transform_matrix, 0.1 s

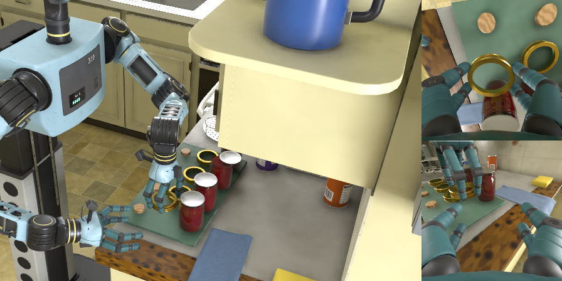R 393 -235 78, 70 69 -21, 70 -71 0, 87, tips 19 -52 131, 19 52 131, -19 52 132, -19 -52 132. L 424 -100 84, 1 0 -100, 13 99 0, 60, tips 19 37 131, 19 -39 131, -19 -40 131, -19 37 131. Base. Camera 905 -1123 1041, -28 78 -56, 93 37 7
right matrix: 0.153 0.701 0.696 0.393 0.145 -0.713 0.686 -0.235 0.978 -0.004 -0.210 0.078; gripper: 0.087; thumb: 0.019 -0.052 0.131; index: 0.019 0.052 0.131; middle: -0.019 0.052 0.132; ring: -0.019 -0.052 0.132
left matrix: -0.991 0.134 0.006 0.424 0.134 0.991 0.001 -0.100 -0.005 0.002 -1.000 0.084; gripper: 0.060; thumb: 0.019 0.037 0.131; index: 0.019 -0.039 0.131; middle: -0.019 -0.040 0.131; ring: -0.019 0.037 0.131
base: 0.000 0.000 0.000

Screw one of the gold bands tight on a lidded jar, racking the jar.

right matrix: 0.170 0.645 0.745 0.407 0.142 -0.764 0.629 -0.210 0.975 -0.001 -0.222 0.072; ring: -0.019 -0.052 0.131
left matrix: -0.999 0.038 0.005 0.437 0.038 0.999 0.003 -0.098 -0.005 0.003 -1.000 0.143; gripper: 0.045; thumb: 0.019 0.031 0.130; index: 0.019 -0.027 0.130; middle: -0.019 -0.027 0.131; ring: -0.019 0.025 0.129
